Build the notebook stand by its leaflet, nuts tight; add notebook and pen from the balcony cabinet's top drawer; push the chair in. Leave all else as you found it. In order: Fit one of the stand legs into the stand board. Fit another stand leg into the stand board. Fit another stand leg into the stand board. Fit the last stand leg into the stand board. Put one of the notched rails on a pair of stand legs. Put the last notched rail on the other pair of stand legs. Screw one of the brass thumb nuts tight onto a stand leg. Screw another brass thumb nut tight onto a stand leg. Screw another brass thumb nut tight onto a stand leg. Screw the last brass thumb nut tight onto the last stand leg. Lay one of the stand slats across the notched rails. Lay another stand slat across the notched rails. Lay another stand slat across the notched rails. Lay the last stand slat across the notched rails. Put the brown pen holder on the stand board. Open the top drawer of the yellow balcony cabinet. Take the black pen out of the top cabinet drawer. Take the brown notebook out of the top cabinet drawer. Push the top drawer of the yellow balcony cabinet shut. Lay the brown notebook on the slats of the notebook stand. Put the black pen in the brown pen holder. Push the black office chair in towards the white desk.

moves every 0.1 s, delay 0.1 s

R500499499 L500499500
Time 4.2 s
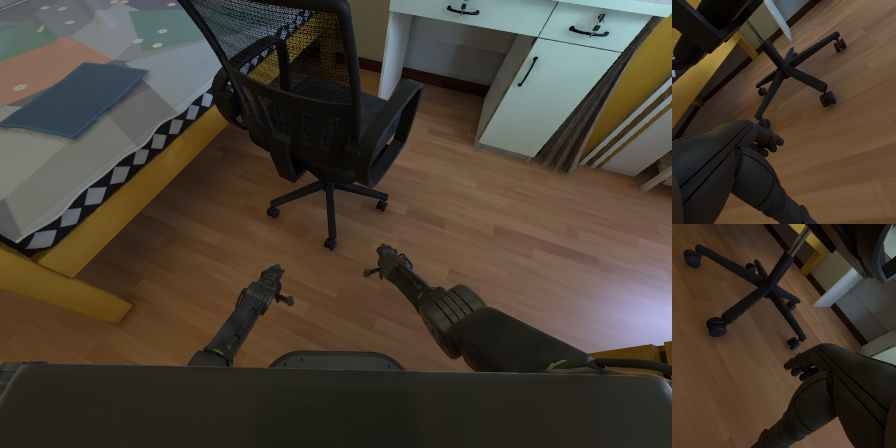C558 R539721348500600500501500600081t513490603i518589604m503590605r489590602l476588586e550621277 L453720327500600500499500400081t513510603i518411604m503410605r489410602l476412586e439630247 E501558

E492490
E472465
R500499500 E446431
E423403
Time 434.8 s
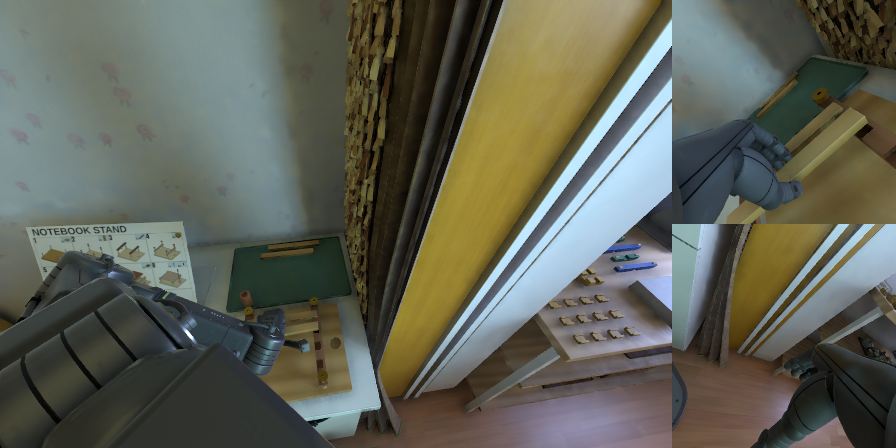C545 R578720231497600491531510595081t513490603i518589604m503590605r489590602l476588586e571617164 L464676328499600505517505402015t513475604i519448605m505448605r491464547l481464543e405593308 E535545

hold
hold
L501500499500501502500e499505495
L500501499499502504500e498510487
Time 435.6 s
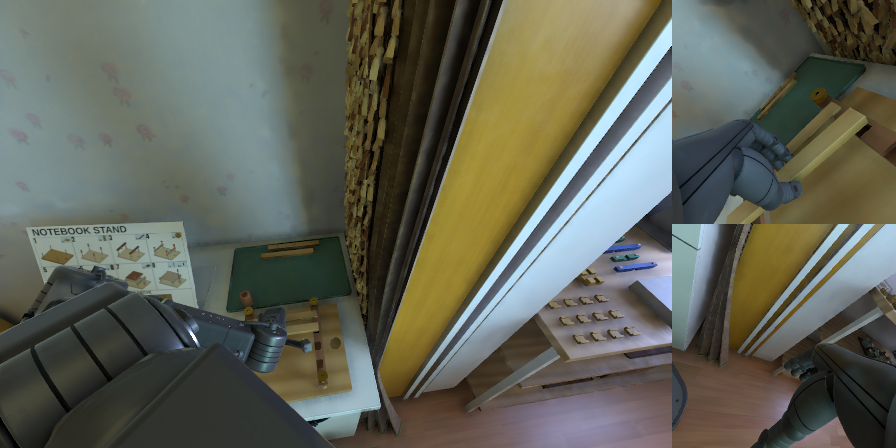C545 R578720231497600491531510595081t513490603i518589604m503590605r489590602l476588586e571617164 L464676328494600504515505401015t513475604i519448605m505448605r491464547l481464543e404596304 E535545

L499506500
L500507500
L500506500
L502505500t499485495m500506498
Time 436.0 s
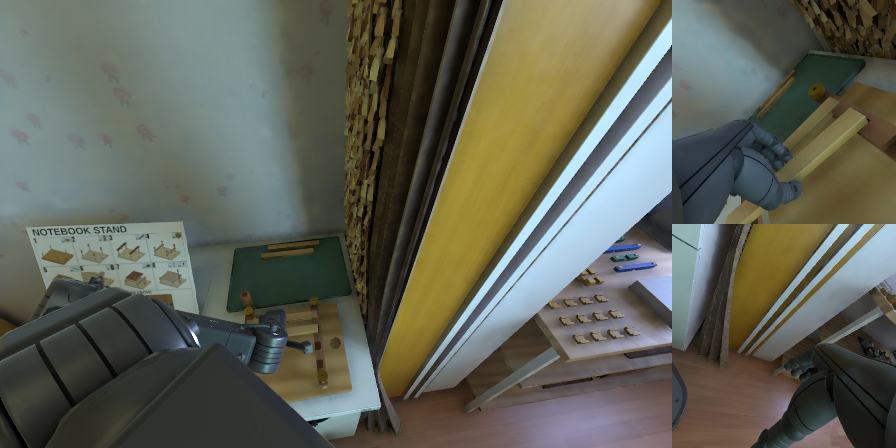C545 R578720231497600491531510595081t513490603i518589604m503590605r489590602l476588586e571617164 L464678328493600504515505401015t513475604i519448605m505448605r491464547l481464543e404598300 E535545

L503503500
L503503500
L502503500500500498500
L500504500501500496500
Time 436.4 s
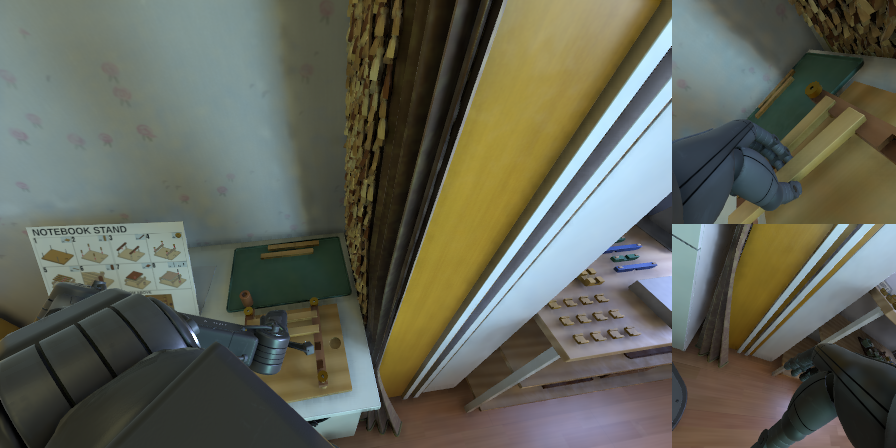C545 R578720231497600491531510595081t513490603i518589604m503590605r489590602l476588586e571617164 L464679328493600504515505401015t513475604i519448605m505447605r491464547l481464543e404600300 E535545

L499505499501501494500
L499506499501501494500
hold
L499503499
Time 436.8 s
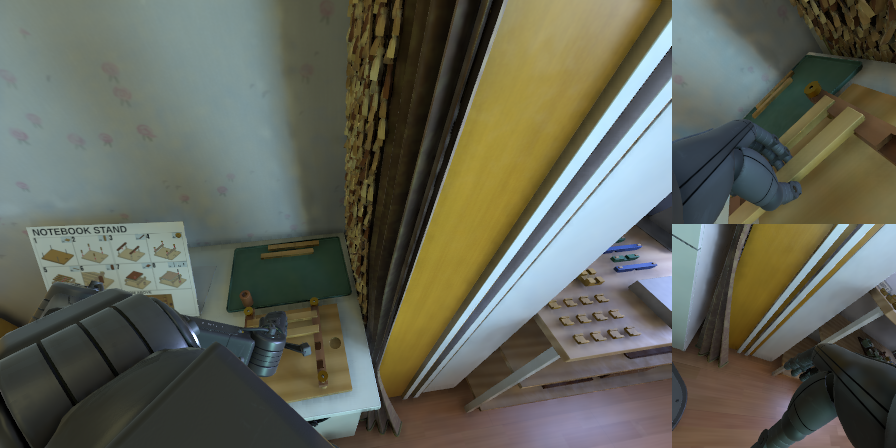C545 R578720231497600491531510595081t513490603i518589604m503590605r489590602l476588586e571617164 L464681328499600505514505401015t512475604i519448605m505447605r491464547l481464543e404599299 E535545

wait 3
Lt500492498i500504499m500504499
Lt499500500i500501500m500501500
Lt500501500i500499500m500499500
Lt500502500i500498500m500498500
Lt500502500i500498500m500498500
Lt500502500i500497500m500497500
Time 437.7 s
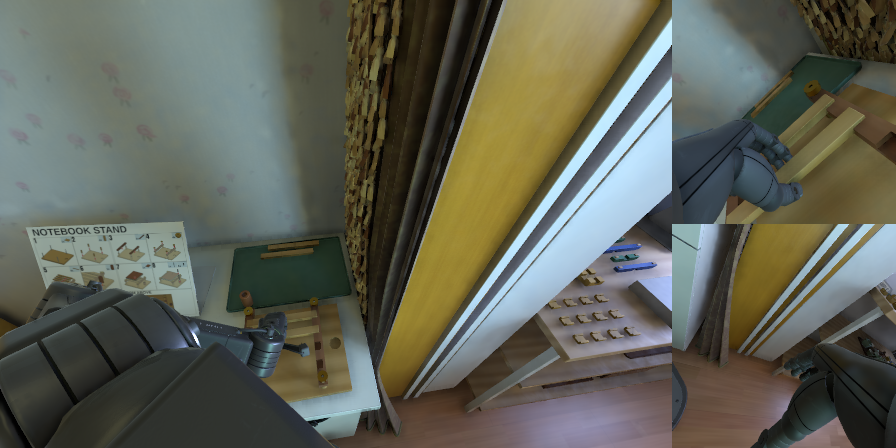C545 R578720231497600491531510595081t513490603i518589604m503590605r489590602l476588586e571617164 L464681328500600505514505401019t512477604i520445606m506446605r491464547l481464543e403599299 E535545

Lt500503500i499497500m500495500
Lt500502500
Lm500495500
Li500499500m500495501
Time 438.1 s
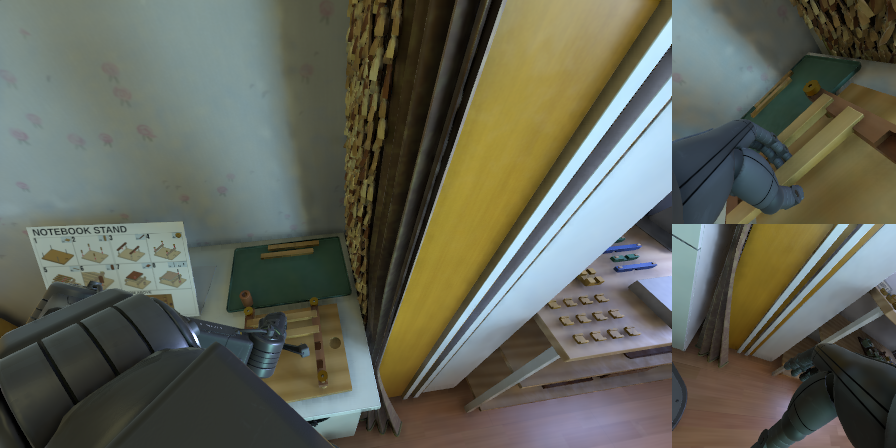C545 R578720231497600491531510595081t513490603i518589604m503590605r489590602l476588586e571617165 L464681328500600505514505401024t512480604i519442606m505444604r491464547l481464543e403599299 E535545

Lm500494501
hold
Lm500494501
Lm500494501
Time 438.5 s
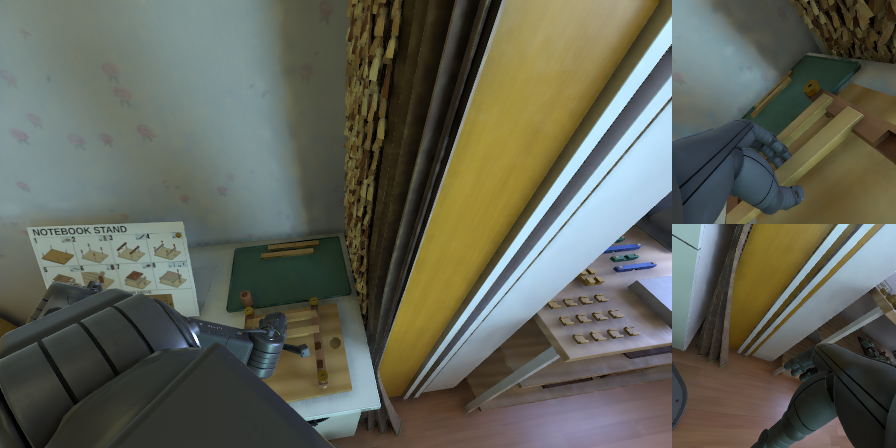C545 R578720231497600491531510595081t513490603i518589604m503590605r489590602l476588586e571617165 L464681328500600505514505401025t512480604i519442606m505443604r491464547l481464543e403599299 E535545

Lm500494501
Lm500494501
hold
L500493502
L500480502m500493502
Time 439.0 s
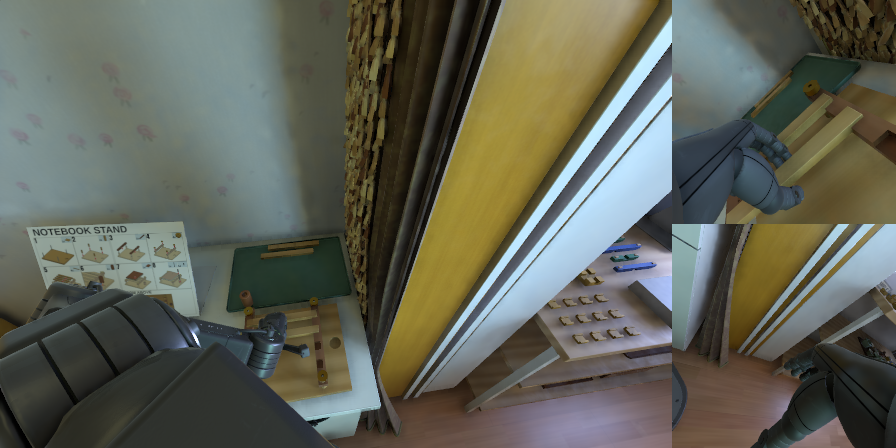C545 R578720231497600491531510595081t513490603i518589604m503590605r489590602l476588586e571617165 L464681328500600505514505401025t512480604i519442606m505443604r491464547l481464543e403599299 E535545

L498471513
L496469530m500496501
L494475550i501499500m500503500r500500501l500500502
L492484567500499500500m500504499r500502505l500501503
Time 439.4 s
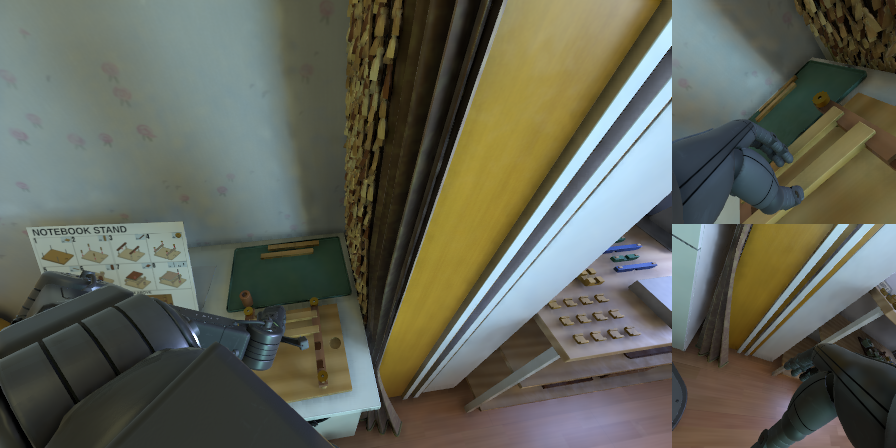C545 R578720231497600491531510595081t513490603i518589604m503590605r489590602l476588586e571617164 L464675331500600505514505401029t512480604i519442606m505436606r491464547l481464543e402594302 E535545

L491491578m500504499r500501504l501502505
L490495583r501502504l500501503
L489496586r500500504l501502503
L489496586r500500504l501501503
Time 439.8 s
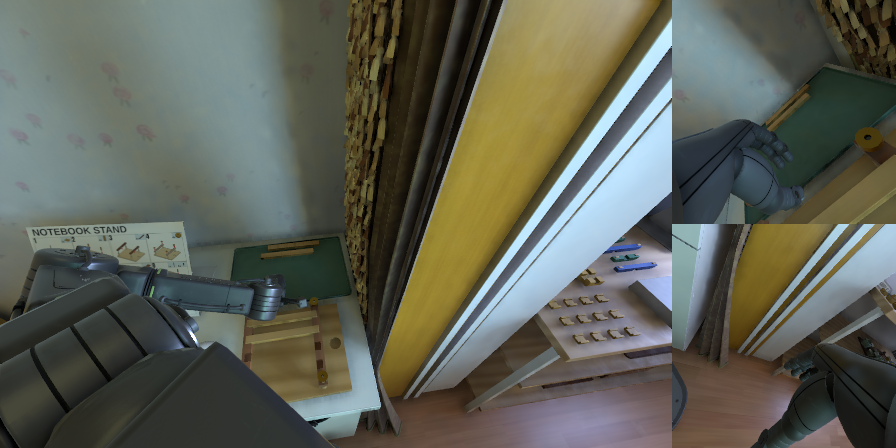C545 R578720231497600491531510595081t513490603i518589604m503590605r489590602l476588586e571617164 L461671353499600504515504401027t512480604i520441606m505440605r491466551l482466547e403589308 E535545

L489497586501500500500e521511518
L489497585
L490497584r500500501
L490497581
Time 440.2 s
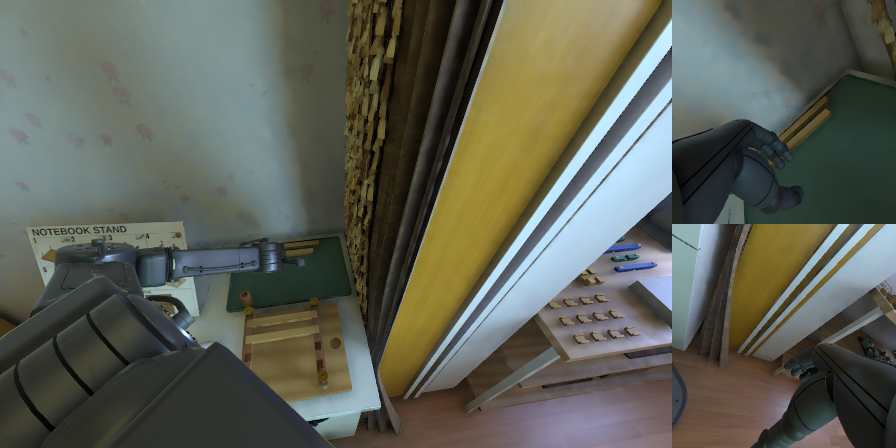C545 R578720231497600491531510595081t513490603i518589604m503590605r489590602l476588586e571617164 L458670380499600504515504401027t512480604i520441606m505441605r491466555l482467550e409591313 E535545

L491497572
L493498559
L495498540
L498498522
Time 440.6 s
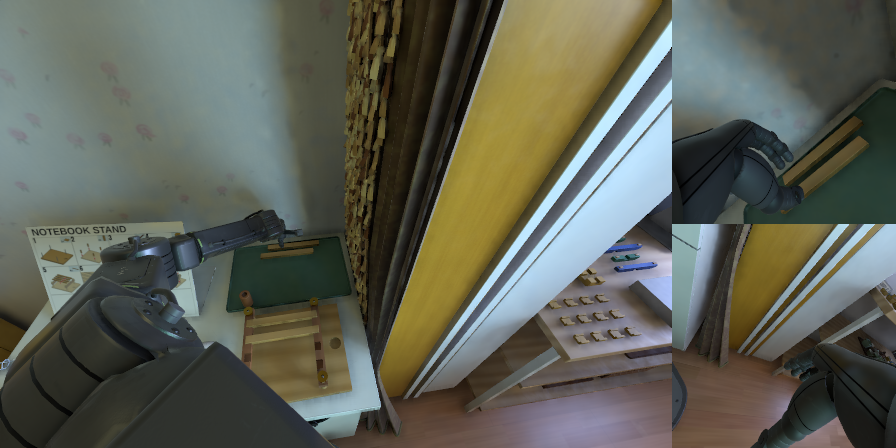C545 R578720230497600491531510595081t513490603i518589604m503590605r489590602l476588586e571617164 L454670403500600504515504401027t512480604i520441606m505441605r491466556l482467550e420597320 E535545

L499499509
hold
hold
hold
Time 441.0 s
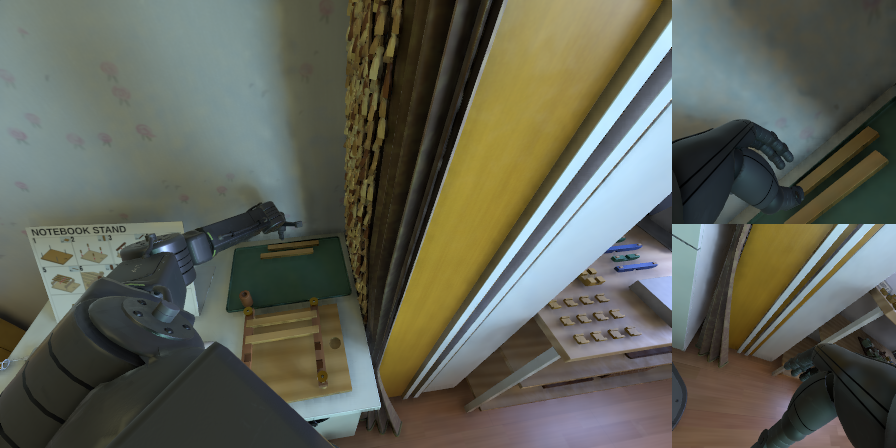C545 R578720230497600491531510595081t513490603i518589604m503590605r489590602l476588586e571617164 L454669409500600505515505401027t512480604i520441606m505441605r491466556l482467550e424598322 E535545

hold
R500502499 L500501499
R500509499e499509500 L500508498e500508501
R500517499e499518500 L500517498e500517501
R500525499e500525500 L500524499e500525501
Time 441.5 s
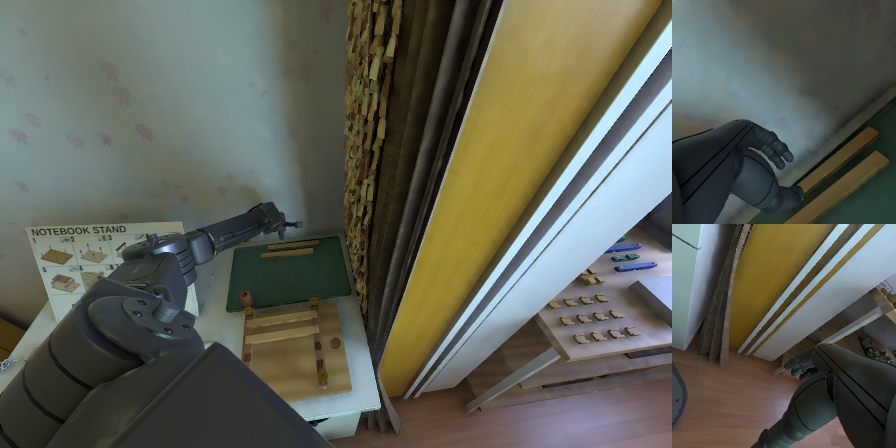C545 R578720230497600491531510595081t513490603i518589604m503590605r489590602l476588586e570618164 L454670409499600505515505401027t512480604i520441606m505441605r491466556l482467550e424598322 E535545

R500526499e501526499 L500525499e500527501
R500521499e501522500 L500520499e500522500
Le499513500
hold
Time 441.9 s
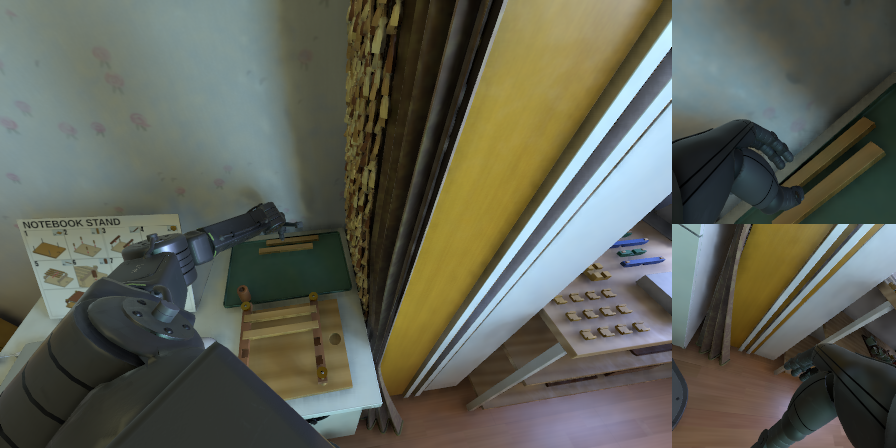C545 R578720230497600491531510595081t513490603i518589604m503590605r489590602l476588586e571617164 L454670409499600505515505401027t512480604i520441606m505441605r491466556l482467550e424598322 E535545

R500502499 L500501499
L500500499
hold
hold
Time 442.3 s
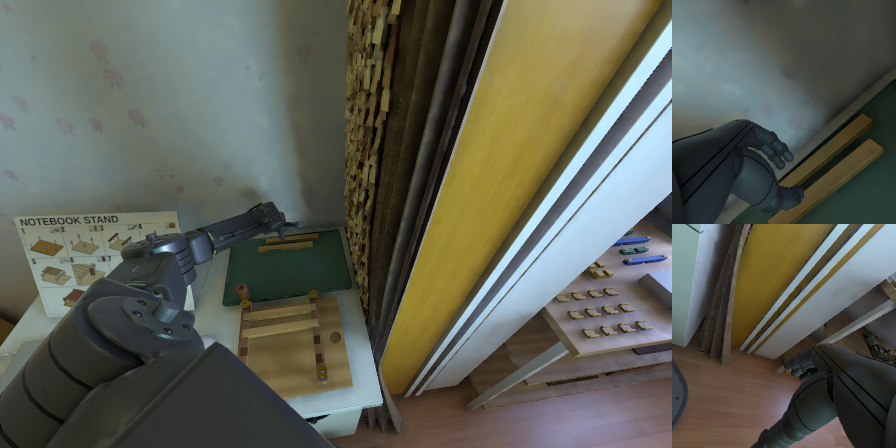C545 R578720230497600491531510595081t513490603i518589604m503590605r489590602l476588586e571617164 L454670409499600505515505401027t512480604i520441606m505441605r491466556l482467550e424598322 E535545

L501512499
L502525498
L502536498
L501540499
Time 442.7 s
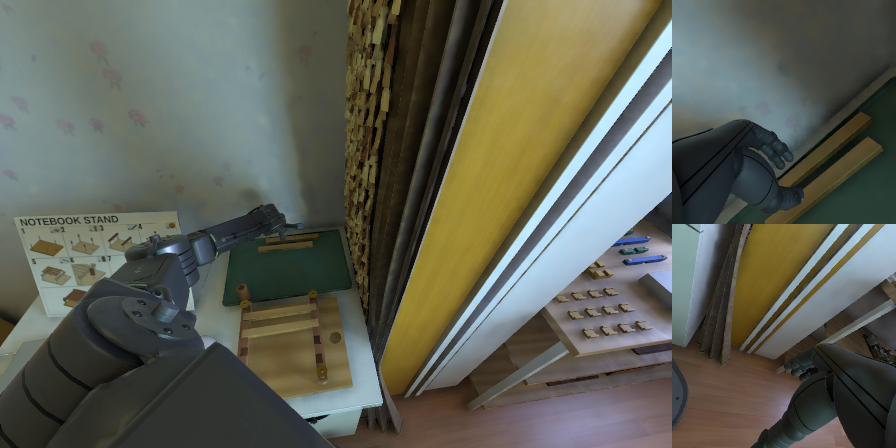C545 R578720230497600491531510595081t513490603i518589604m503590605r489590602l476588586e571617164 L454673409499600505515505401027t512480604i520441606m505441605r491466556l482467550e426599322 E535545

L500535499
L500528499
L500516499
L499508498
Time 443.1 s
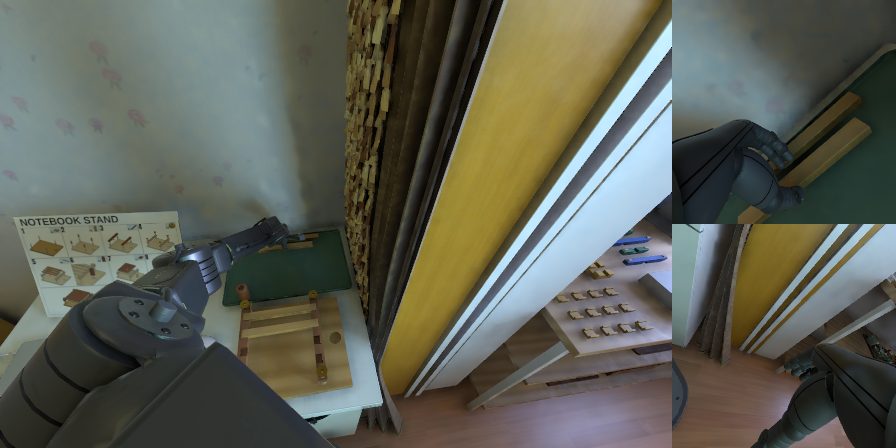C545 R578720230497600491531510595081t513490603i518589604m503590605r489590602l476588586e571617164 L454684409500600505515505401027t512480604i520441606m505441605r491466556l482467550e434605322 E535545

hold
hold
Lm500497501
hold
